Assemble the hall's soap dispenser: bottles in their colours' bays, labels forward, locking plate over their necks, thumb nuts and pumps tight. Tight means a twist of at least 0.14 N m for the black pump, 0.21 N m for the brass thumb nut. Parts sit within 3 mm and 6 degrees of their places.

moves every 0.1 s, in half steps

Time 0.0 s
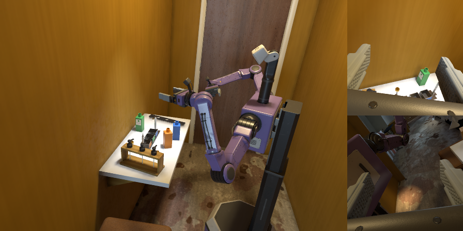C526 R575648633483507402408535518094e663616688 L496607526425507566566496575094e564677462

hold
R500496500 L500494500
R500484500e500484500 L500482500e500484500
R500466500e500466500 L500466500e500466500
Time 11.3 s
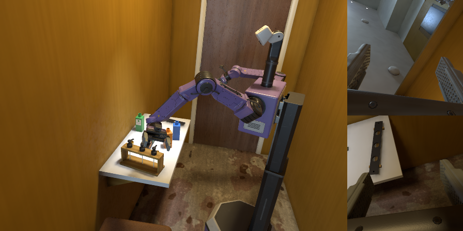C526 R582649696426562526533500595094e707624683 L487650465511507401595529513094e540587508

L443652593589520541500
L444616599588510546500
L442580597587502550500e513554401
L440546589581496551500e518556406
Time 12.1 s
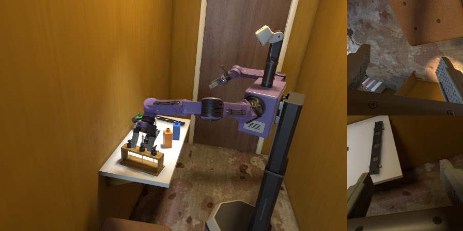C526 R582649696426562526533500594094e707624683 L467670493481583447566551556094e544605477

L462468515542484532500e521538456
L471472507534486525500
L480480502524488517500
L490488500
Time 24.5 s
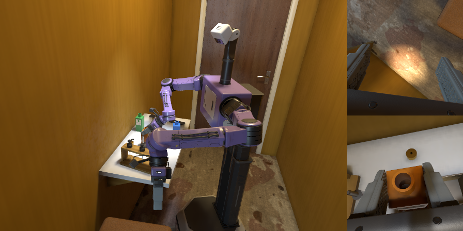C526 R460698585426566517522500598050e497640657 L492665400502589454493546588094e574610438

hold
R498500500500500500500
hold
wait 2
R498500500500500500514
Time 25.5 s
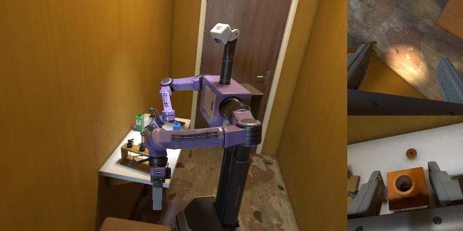C526 R460698585427566517522500598064e497640658 L492665400502589454493546588094e574610438

R504488501500500502500
R508476500
R516456500500500502500
R521440503500502502507
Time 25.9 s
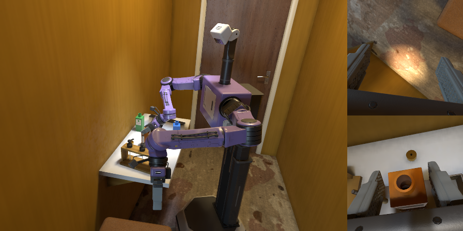C526 R461694585426565517522500598064e497638658 L492665400502589454493546588094e574610438

R517430523
R507432550500502498500
R490444584499502496500
R476458612499504496500
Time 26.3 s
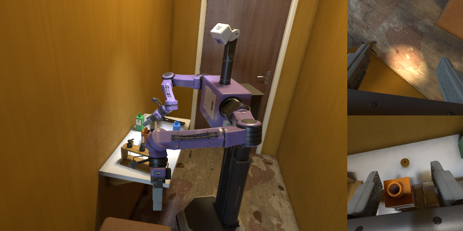C526 R463682593427566517522500597071e500631667 L492665400502589454493546588094e574610438

R465474629
R463488635499506496500
R465506635
R466520631499504496500
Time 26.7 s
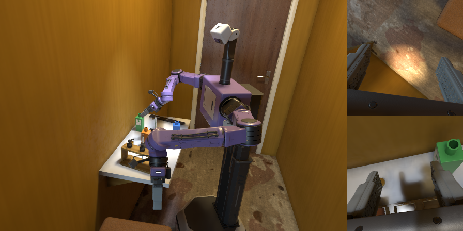C526 R456679617429568519525500597071e517629687 L492665400502589454493546588094e574610438

R468534622499504496500
R471542609
R478540583500504498500
R486530554
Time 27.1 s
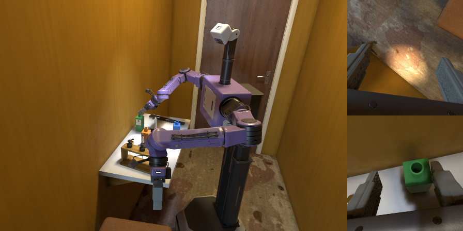C526 R450686638431569520527500596071e532628696 L492665400502589454493546588094e574610438

R492516528
hold
hold
hold
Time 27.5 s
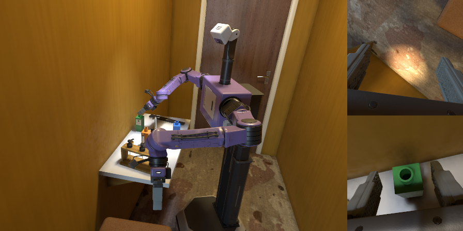C526 R449688641431569520528500596071e534628697 L492665400502589454493546588094e574610438

R496512501
R492526500500500498500
R486546501
R480560504500500498500
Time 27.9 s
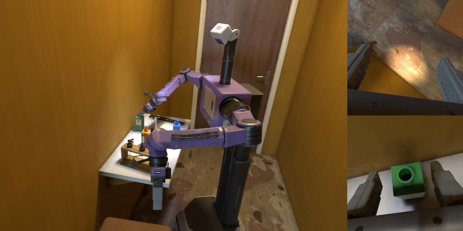C526 R447693641431570520528500596071e532629696 L492665400502589454493546588094e574610438

R477568507e478524486
R475568508
R481552506
R487532505
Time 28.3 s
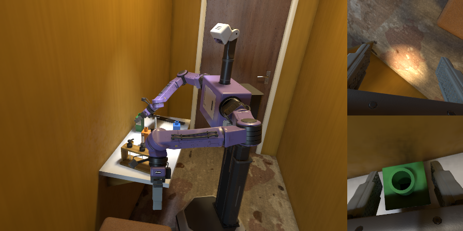C526 R443704643432570520528500596071e528633694 L492665400502589454493546588094e574610438

R494514501
hold
hold
hold
R500500502500500498460
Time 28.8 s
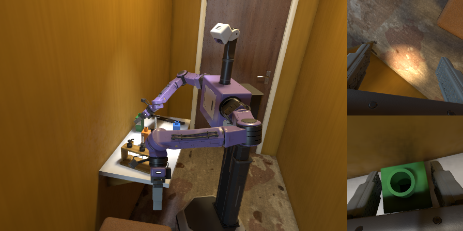C526 R443706643432570520528500596071e527634693 L492665400502589454493546588094e574610438

R500500502500500498460
R500500500500500500460
R500500500500500500490
R500500500500500500490
R500500500500500500490
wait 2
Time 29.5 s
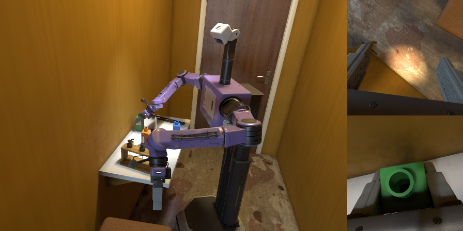C526 R443706643432571520528500596054e527634693 L492665400502589454493546588094e574610438

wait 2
R500490500
R502476498500498500500
R504452489500486500500
R511432475500468500500
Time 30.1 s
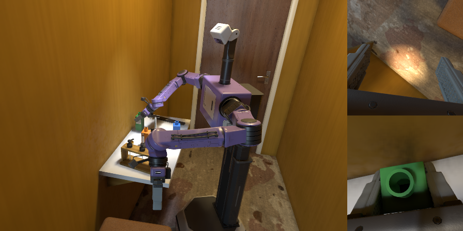C526 R443702642432571518525500597054e528632694 L492665400502589454493546588094e574610438

R519416455500442500500
R528412434498418500500
R540422415498402500500
R549438401498394500500
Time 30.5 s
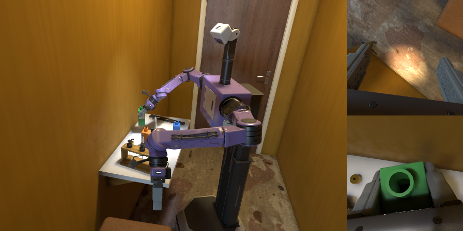C526 R448687631431571486480500598054e540627700 L492665400502589454493546588094e574610438

R556462391498390500500
R560484386498390500500
R565510387496392501500
R567528395496396501500
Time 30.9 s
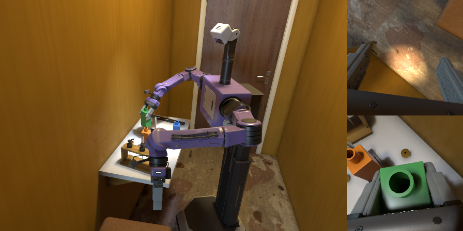C526 R459683612455571446423500563054e541626700 L492665400502589454493546588094e574610438

R556542414496414501500
R543548437498436500500e448522477
R525542464500462498500
R513532485500482498500
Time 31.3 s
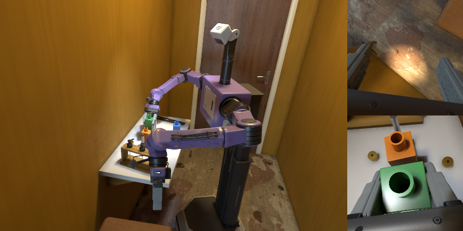C526 R468691599483571431403500524054e532629696 L492665400502589454493546588094e574610438

R503516497
hold
hold
hold
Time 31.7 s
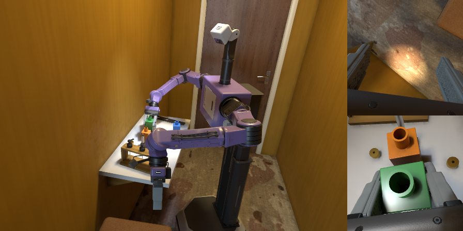C526 R468693599485570431402501522054e531630696 L492665400502589454493546588094e574610438

R500506500
R500512500500500502500
R500516502
R500516502
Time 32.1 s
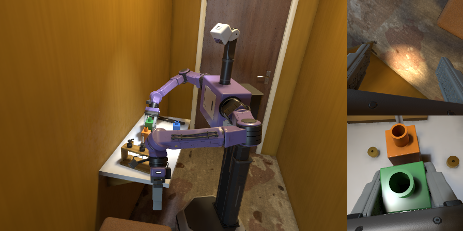C526 R468695599485570431402500522054e531630696 L492665400502589454493546588094e574610438

R500518500
R500518500
R500520500
R500520500
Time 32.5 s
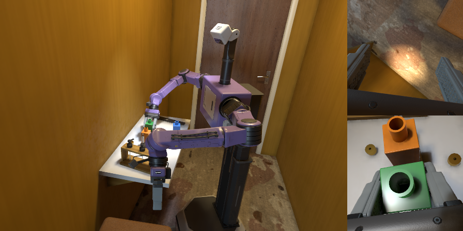C526 R468699599485570431402500522054e530631695 L492665400502589454493546588094e574610438

R500524500
R500526500
R500524500
R500518500
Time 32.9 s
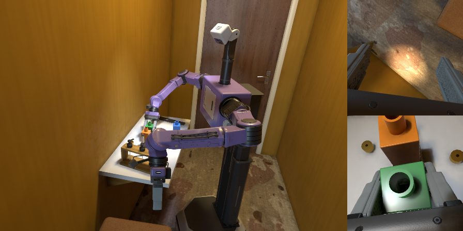C526 R468703599485570431402500522054e529632694 L492665400502589454493546588094e574610438

R500512502
hold
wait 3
R500500500
hold
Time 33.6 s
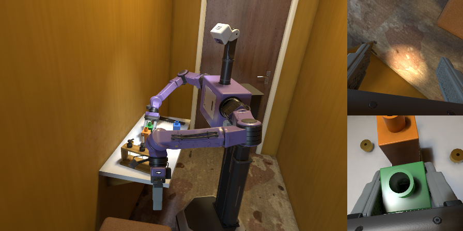C526 R468704599485570431402500522054e528633694 L492665400502589454493546588094e574610438

hold
L500500500
R500500500500500500510
R500500500500500500509
hold
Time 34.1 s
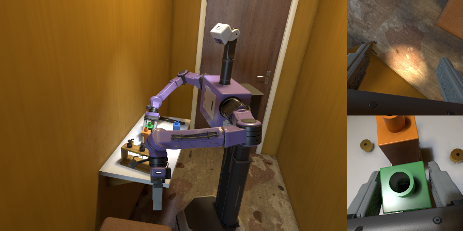C526 R468704599485570431402500522063e528633694 L492665400502589454493546588094e574610438

hold
R500498502
R503490503
R504476509
R506456517500498500500
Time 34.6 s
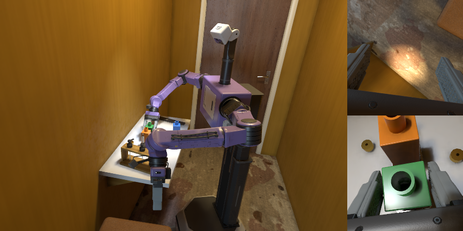C526 R468702599485570431402500522063e529632695 L492665400502589454493546588094e574610438

R508436525502492500507
R512422524506478499500
R519422520510460500500
R534432515515436501500
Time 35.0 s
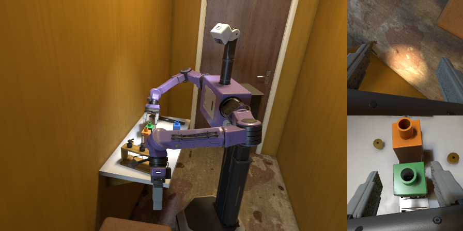C526 R470690604493573432400500510070e533628697 L492665400502589454493546588094e574610438

R556448514519418502500
R582470517522402505500
R601490520522396507500
R608506525521396510500
